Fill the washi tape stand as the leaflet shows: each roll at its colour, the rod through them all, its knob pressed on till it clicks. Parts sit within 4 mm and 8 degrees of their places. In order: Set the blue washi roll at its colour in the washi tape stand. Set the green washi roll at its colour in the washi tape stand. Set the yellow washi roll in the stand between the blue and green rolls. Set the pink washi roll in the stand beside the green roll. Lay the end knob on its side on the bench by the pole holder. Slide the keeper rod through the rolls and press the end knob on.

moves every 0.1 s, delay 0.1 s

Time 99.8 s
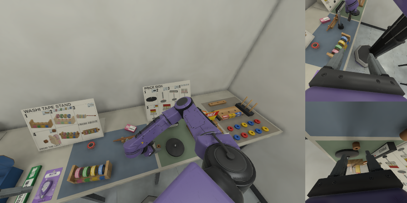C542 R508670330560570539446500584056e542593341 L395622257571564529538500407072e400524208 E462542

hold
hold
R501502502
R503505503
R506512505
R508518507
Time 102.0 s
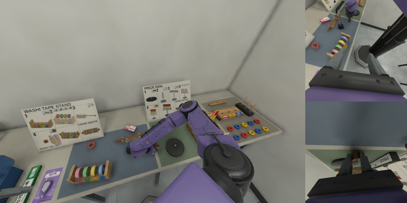C542 R509679332548580535440501580027e550597340 L395622257571564529538500407072e400524208 E462542

R481494487479488525500e553500489
R479495487478488525500
R479496487477488524500
R479497486476488523500
R479498486474487522500
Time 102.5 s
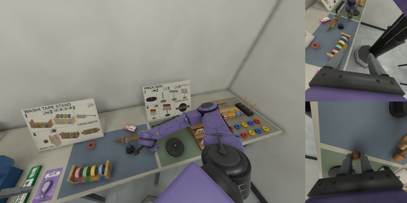C542 R501677326512598512427501568027e570596336 L395622257571564529538500407072e400524208 E462542

R479498486473487522500
R479499486473488521500
R479499486472489520500
R479500486471488519500e501510496
R479501487471488518500
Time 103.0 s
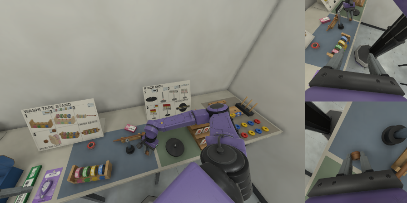C542 R493677321486596477416501555027e579595333 L395622257571564529538500407072e400524208 E462542

R480503488472489516500
R483505489475490514500
R488508492481493510500
R493509495488496507500
R497509497494498503500
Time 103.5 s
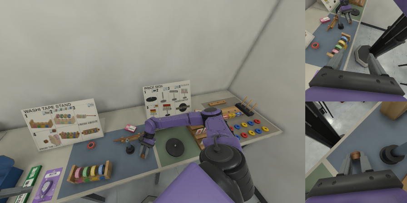C542 R485678316474576440409500541027e575602332 L395622257571564529538500407072e400524208 E462542

R499507499
R500505499
hold
hold
R500501500500500500519 L502499502500502501484
L506498504499505502500
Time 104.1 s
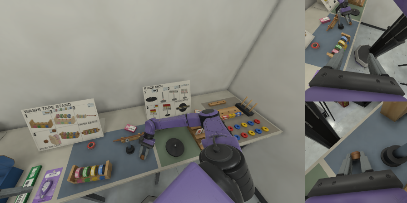C542 R484681315473572436408500539027e572604332 L395622257571564529538500407072e400524208 E462542

R500501500 L516498509498512506500
L526500514498519509500
R501498500 L535505520498526512500
R501494501500501500500 L541512523498529514500
R501484503502503499500 L543517525499531515500
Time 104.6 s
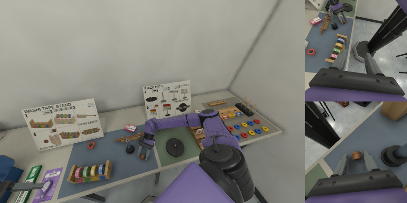C542 R484681315473572436408500539046e573604333 L403622262569571514519500402056e405521215 E462542

R500477505503506499500 L541520523500530514500
R500479504503505499500 L529515516501521510500e510502517
L515508508501511505500e484506491
Le464511471
Le457516464
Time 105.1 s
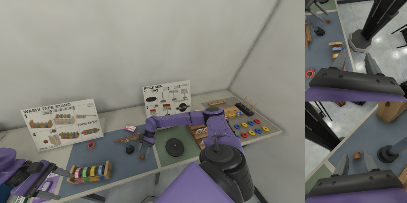C542 R484674316470574440410499544046e575600332 L417629270556582489482499402056e412521226 E462542

Le457521464
Le459525465
Le461530467
Le464534468
Le466538469
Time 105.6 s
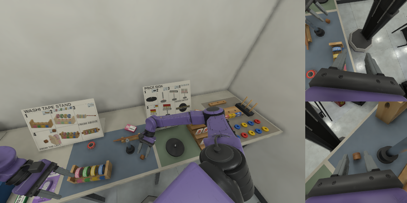C542 R485674316470574440410499544046e576600332 L417629270556582490482500402056e395530212 E462542

Le470540472
Le473542475
R500499501500501500510 L501500500500501500500e478542480
R502492510503507498500 L511506506501508504500e487530502
R503482522507516495500 L524515515503518509500e499513531
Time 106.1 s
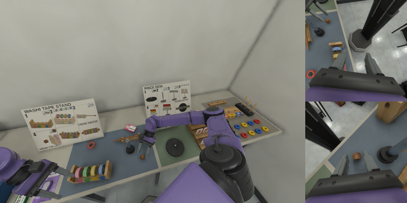C542 R485674317470574440410499544056e576600332 L417629270556582490482500402056e383547201 E462542

R505478536511524492500 L536521522505527513500
R507481546513528490500 L542525525506531514500
R508488552513530489500 L543526525507532513500
R507494553512531488500 L542526525509532512500e525500558
R507499553510531487500 L541527524510532511500e526504554
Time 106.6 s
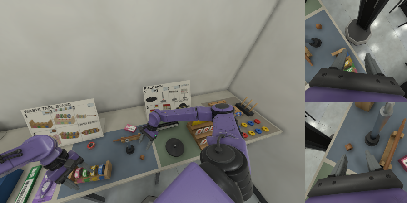C542 R486667331463585462429500570056e583593331 L430637278536591478449500414056e386549219 E462542

R507503553509530486500 L541527524512532511500e528506550
R507506549508528486500 L541528524512532510500e530507547
R506509542506524487500 L541528525513532509500e532509543
R504508530505518490500 L541528525514531507500e532511539
R502506518503511494500 L541528525515532506500e531513535
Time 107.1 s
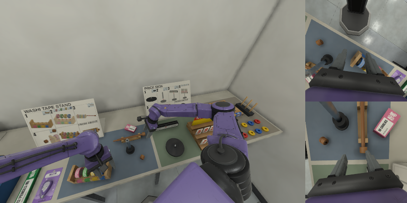C542 R490668352470595488465500594056e581591332 L448649289511598482415500447056e398552241 E462542

L540528524516532505500e529516531
R501502502 L540529524516532504500
L540529524516532502500
L540530524516532500500
L539530524516532499500e519527517
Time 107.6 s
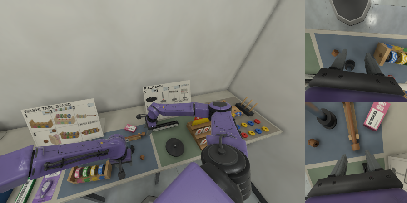C542 R490670357475596493474500597056e579592333 L465661299500600502400500491056e411559255 E462542

L538531522516531498500e516530514
L532527519514527497500e508535509
L525523515511522497500e504530505
L515515510508515498500e501520502
L507509505e501511501
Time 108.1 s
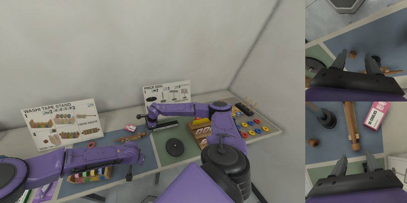C542 R490670357475596494474500597056e579592333 L480673308508598521405501532056e417572260 E462542

hold
hold
L500500500
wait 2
R498502499 L500502501
R496504499 L501505503500501500500
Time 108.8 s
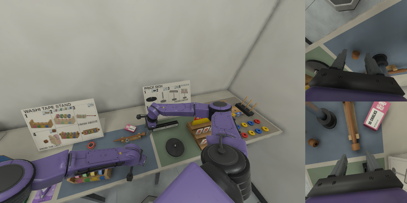C542 R490670357475596493474500596056e580592333 L482675310510597524408500539056e417575261 E462542

R492510498 L502510506
R489516498500499499500 L503514508
R488520498 L502516507
R490520498 L501515505
R494516499 L500512502
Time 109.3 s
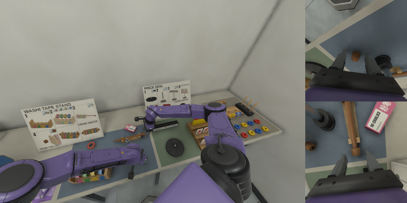C542 R486676356475597493473500596056e576595334 L483680312510597524408500540056e419578262 E462542

R497512499e496509499 L501507501500500500461
R499507500 L500504500
hold
hold
R500500500500500500461
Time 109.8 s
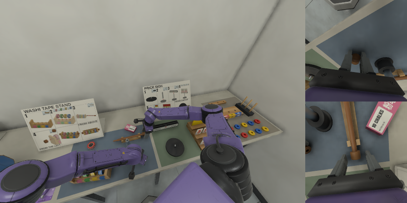C542 R485680356475597493473500596056e573598334 L483682313510597524408500540027e421580262 E462542

hold
hold
hold
R500500500 L499499500
L497495500500501500500
L494489499500503500500
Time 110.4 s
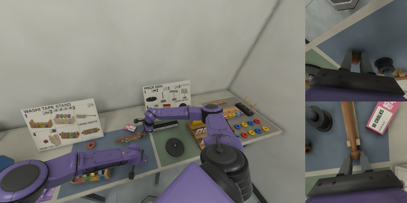C542 R485680356475597493473500596027e573598334 L483682313510597524408500540027e420580262 E462542

R500498500 L483477496500507500500e478484490
R500496500e500497501 L470466494500511500500e465477482
R500489499e503496500 L453459490500514500500e452473471
R499480499 L441460488500516500500e447475462
R500464499498501500500 L432464486500517500500e445481454
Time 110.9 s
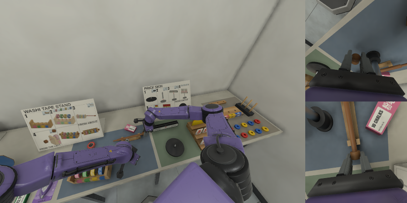C542 R485678356475597493473500596027e573597334 L471671310513597523414500551027e410573257 E462542

R501451497497501500500 L427470485499518500500e448486448
R504437493495502500500 L425476484499518500500e452493444
R506429488495503499500 L424479483499518500500e459498444
R512427478494504499500 L423482483499518500500e464502443
R518434467493504498500 L421485483500518500500e471505446
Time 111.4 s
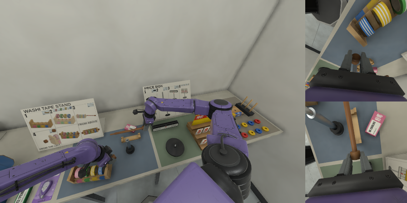C542 R487654354475596490476504597027e579590334 L441659304519597518430500572027e389567235 E462542

R525451454493503498500 L420489483500518500500e477509450
R529470443493503498500 L420492482500519500500
R531495436493503499500 L420495482499518500500
R530517433493504499500 L420497482499518500500
R525536435493504498500 L421502482500518501500e494511478
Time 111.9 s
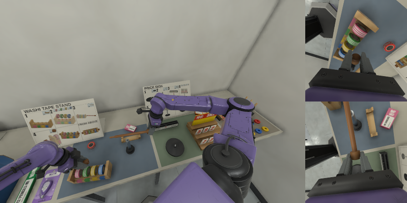C542 R498639333476596483481513597027e591581328 L407655297523596513452500588027e379571215 E462542

R519547439493503498500 L423508482500518501500e496515485
R509556445493503499500 L431520483500518501500
R501560451493503499500 L441531484500518500500
R493556461494503499500 L464539489500516500500
R488547473496503499500 L484542493500514501500
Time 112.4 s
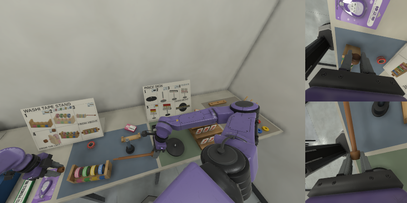C542 R503660309477594474486523596027e596582323 L377660290526596506477500597027e377576209 E462542

R489531484 L499533497500510501500
R493518492499501500500 L504521499
hold
R499502499
hold
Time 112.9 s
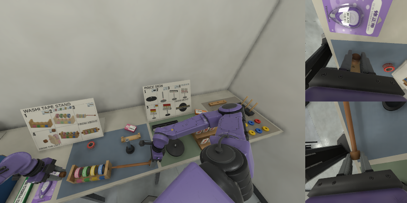C542 R499671303478593472489526596027e590590327 L376671288526597503488500599027e378582213 E462542

L501500500
hold
hold
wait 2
R498500499 L500500500
R495500499
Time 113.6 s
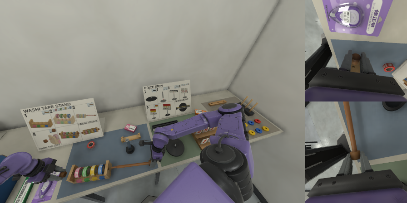C542 R499671303478593472489526596027e590590327 L376671288526597503488500599027e378582213 E462542

R491499498
R488499498
R485499498
R482500498
R479500498
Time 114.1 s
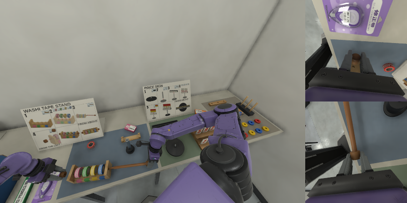C542 R495671302478593472489526596027e586592329 L376671288526597503488500599027e379582213 E462542

R475500497e478515507
R471499496 Le500504500
R466500495500500501500
R461500495
R457499495
